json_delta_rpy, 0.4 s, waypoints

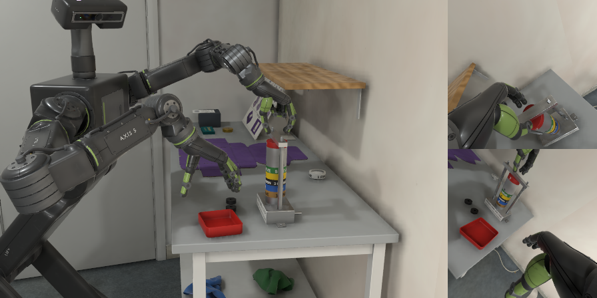R 411 -242 174, 1 1 -100, 85 52 1, 96, tips 15 -12 123, 21 106 124, 4 106 125, -13 107 122, -28 104 102. L 555 45 254, 4 1 -100, -97 -26 -4, 35, tips 15 -21 124, 24 -72 126, 6 -72 125, -10 -40 66, -21 -39 60. Base. Camera 598 -1274 558, -14 95 -27, 99 15 0

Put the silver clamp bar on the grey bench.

{"right": {"position": {"x": -0.1, "y": 0.3, "z": 0.1}, "thumb": {"thumb_x": -0.1, "thumb_y": 0.1, "thumb_z": 0.0}, "ring": {"ring_x": 0.0, "ring_y": -0.1, "ring_z": 0.0}}, "left": {"position": {"x": -1.1, "y": 0.2, "z": -19.7}, "rotation": {"roll": 0.0, "pitch": 0.3, "yaw": 0.2}, "grip": 0.27, "thumb": {"thumb_x": 0.0, "thumb_y": -5.0, "thumb_z": 0.0}, "index": {"index_x": 0.0, "index_y": 5.0, "index_z": 0.0}, "middle": {"middle_x": 0.0, "middle_y": 5.0, "middle_z": 0.0}, "little": {"little_x": -0.5, "little_y": -0.1, "little_z": -0.5}}, "base": {"forward": -0.1, "left": 0.2, "turn_left": 0.0}}
